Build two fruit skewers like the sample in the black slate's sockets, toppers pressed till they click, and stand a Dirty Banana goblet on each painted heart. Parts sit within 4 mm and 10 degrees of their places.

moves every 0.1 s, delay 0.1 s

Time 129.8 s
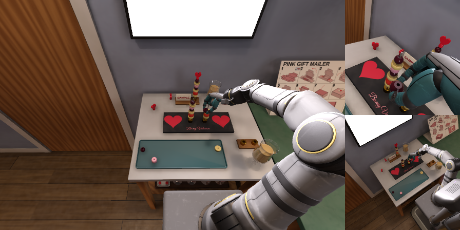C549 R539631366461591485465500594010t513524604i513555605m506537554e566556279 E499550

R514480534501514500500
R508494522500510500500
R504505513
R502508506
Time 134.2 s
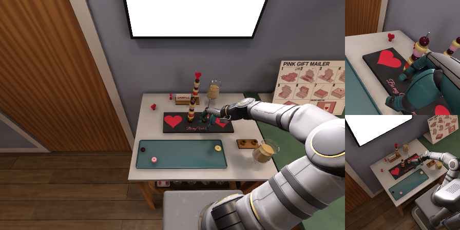C549 R534645354462590480454500589022t513516605i513563605m506537562e573559277 E499550

R439515472500484500500
R439515472500485500500
R439514472500485500500
R439514472500485500500
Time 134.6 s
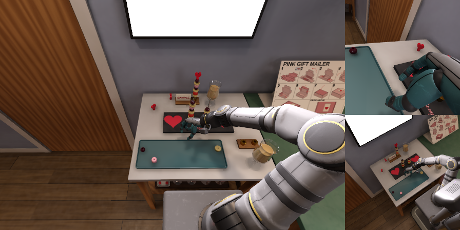C549 R513651344467591474438500579022t513516605i513563605m506537562e571560281 E499550

R440514472500485501500
R443514473500485501500
R451515476500487501500
R460517480500489500500
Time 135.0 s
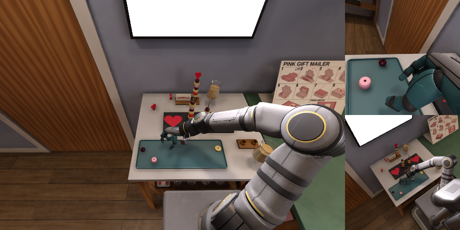C549 R493656334472591468425500566022t513516605i513563605m506537562e569562290 E499550

R472519484
R482519488500497500500
R492514492
R497507496
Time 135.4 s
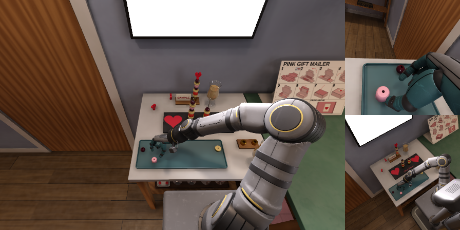C550 R483662328475590466420500560022t513516605i513563605m506537562e566567298 E499550

hold
hold
hold
R499506499
R497513496500499500500
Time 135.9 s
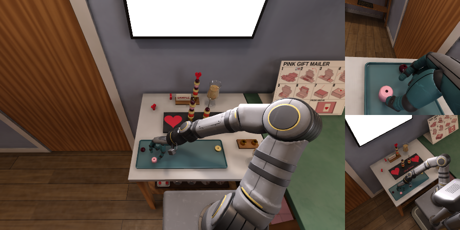C550 R483663328475591466420500560022t513516605i513563605m506537562e566568300 E499550

R496518494
R496519494t500503500i500498500
R496515495t500504500
R497511496t500508499i500494499m500500498
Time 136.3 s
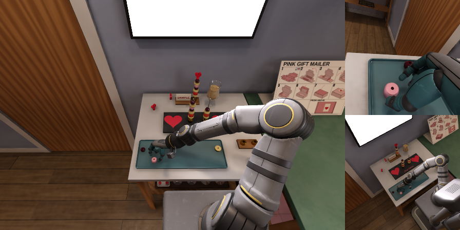C550 R482669326475590466420500559021t513516605i513563605m506537562e566572304 E499550

Rt500501500i499500500m499500500
R500502499t500504499i500496499
Rt500498500i500501500m500500501
Rt500501500i500499500
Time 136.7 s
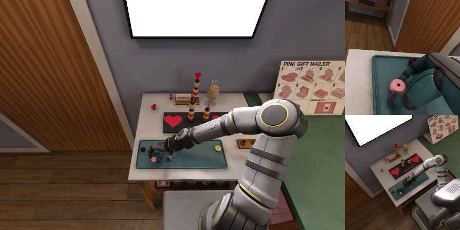C550 R481671325475591466420500559015t513521604i513560605m505537561e567575306 E499550

Rt500503501i500498501
hold
Rt500504500i500496500
Rt500501500i500499500
Rt500505499i501495499
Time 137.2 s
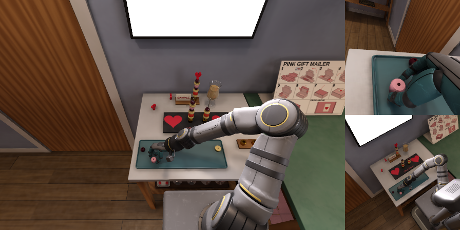C550 R481671325475591466420500559012t513523605i513558606m506536562e567575306 E499550

Rt500508498i501493498m500500497
hold
Ri500493499
Rm500500497
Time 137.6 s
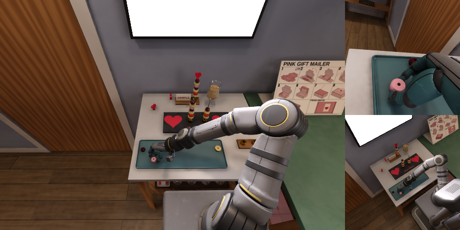C550 R481671325475591466420500559010t513524605i513557605m506537560e567575306 E499550

hold
Ri501493498m500500497
R501498501
R502488502
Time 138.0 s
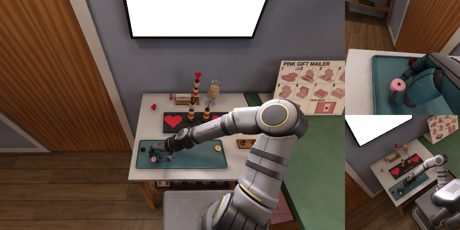C550 R481671325475591466420500559010t513525605i512557606m506537557e567575306 E499550

R505476504500501500500m500501498
R511469509500505500500
R518468514500509500500
R527468523500513500500
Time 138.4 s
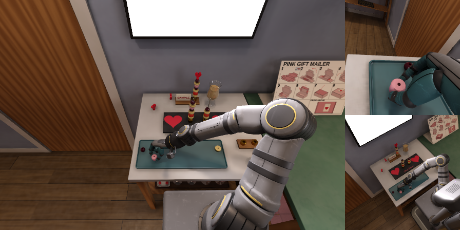C550 R482665326474591466421500561010t513524605i512556605m506537555e566570301 E499550

R535466530500516500500
R541464535500518500500
R544463536500519500500
R545463537500519501500
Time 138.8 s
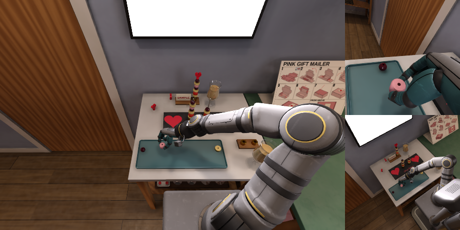C550 R491655334470591471431500572010t513524605i512556605m506538554e568561288 E499550

R545464537500520501500
R545465538500521500500
R546467538499521500500
R546469539500521500500
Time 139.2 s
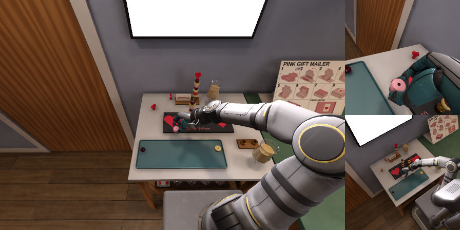C549 R508641349462591480452500588010t513524605i512556605m506538554e564555277 E499550

R547470539500519500500
R547472540500518500500
R548473541500517500500
R549476541500517500500
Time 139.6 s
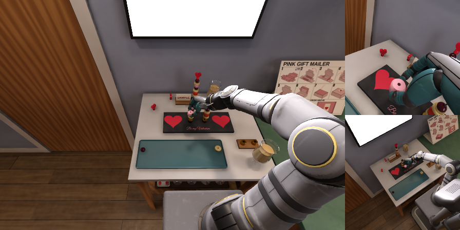C549 R524630363459590489474500597010t513524605i512556605m506538554e560553275 E499550

R548478541500518499500
R542483536500517499500
R534489529500514499500
R523499519501509500500
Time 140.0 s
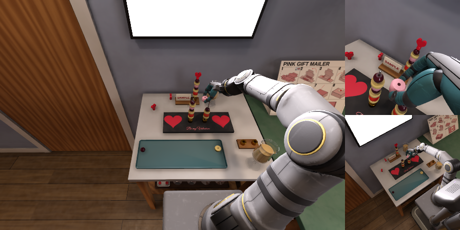C550 R540622377458590497495501600010t513524605i512556605m506538554e561554279 E499550

R513508511501505500500
R506509505
hold
hold
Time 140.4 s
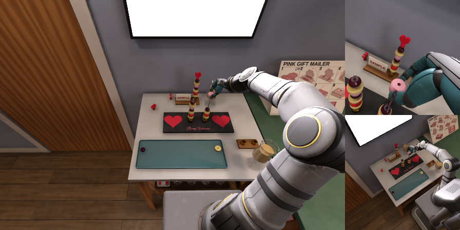C550 R546623382457590501503500600010t513524605i512556605m506538554e563556282 E499550

hold
hold
R501501499
R501503498
R501505498
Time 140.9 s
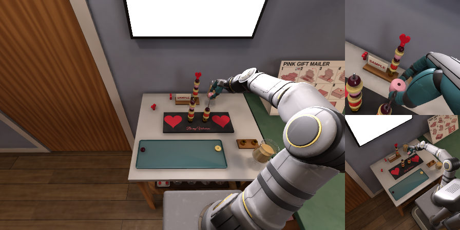C550 R546624382458591501503500600010t513524605i512556605m506538554e564556282 E499550

R500506499
R500508500
R500510500
R500513501
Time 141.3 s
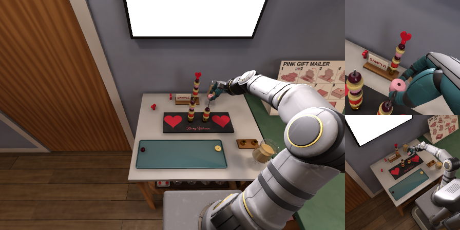C550 R546626382458591501503500600010t513524605i512556605m506538554e564556282 E499550

R500517500
R500526500
R501532500
R501531500
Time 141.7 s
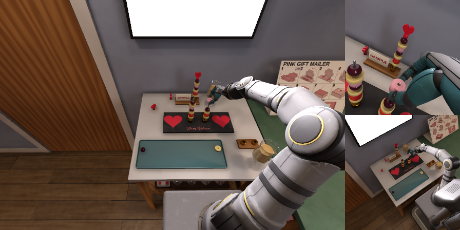C550 R546633382458591501503500600010t513524605i512556605m506538554e566558284 E499550

R500525500t499505499i501495499
R500515500t500502500i500498500
R500509500t500499500i500501500
Ri500501500
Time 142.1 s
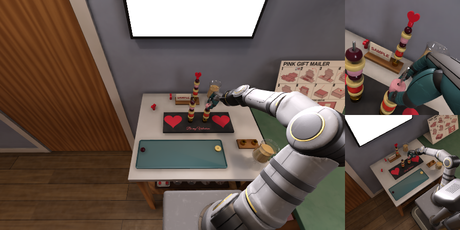C550 R546641382458591501503500600011t513524605i512557605m506538554e570561287 E499550

Rt500498500i500502500
Rt500498500i500502500
Rt500494500i500504500m500500501
Rm500499504
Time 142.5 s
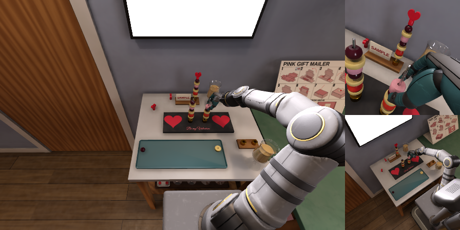C550 R546642382458591501503500600014t513522605i512559605m506538554e571562287 E499550

Ri500502500m500500505
R503500500m500500505
R513499498500501500500t500495500i500504500m500500504
R523500493500501499500
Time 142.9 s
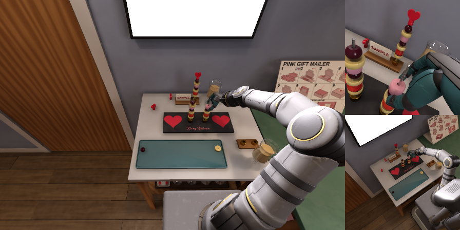C550 R547642382458591501503500600020t513517605i512562605m506537560e571562287 E499550

R527504480500500498500m500499502
R525510465499500496500
R518516450499499495500
R511521441499499494500
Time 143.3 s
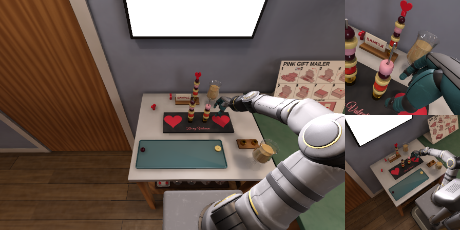C550 R555644374460592502504500600026t512513605i512566605m506536562e573561282 E499550

R507524437499499494500
R506525436499499494500
R505526441499499495500
R504527449500499495500
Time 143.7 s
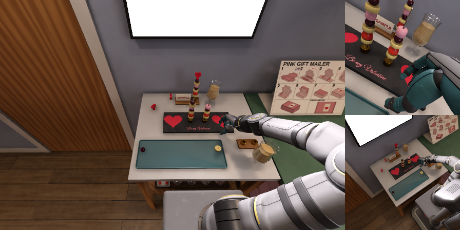C549 R559652352467595501503500600026t512513605i512566605m506536562e576558268 E499550

R503528465
R502526481
R501518493
hold
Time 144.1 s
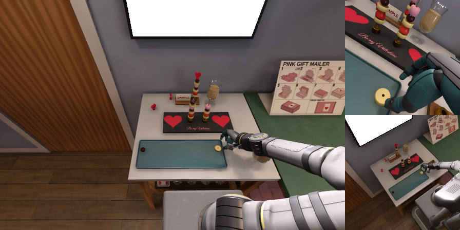C549 R560662341471596501502499600026t513513605i512566605m506536562e581562259 E499550

R500503500
hold
hold
R498507501499499500500
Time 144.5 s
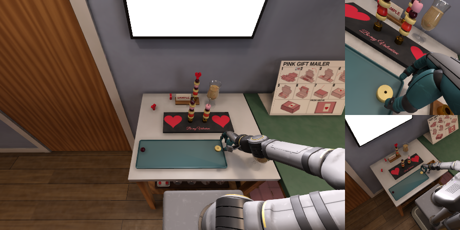C549 R560663340471596501502500600026t513513605i512566605m506536562e583563259 E499550

R496514501
R494520501
R494521500t500503500i500497500
R495517500t501506499i501496499
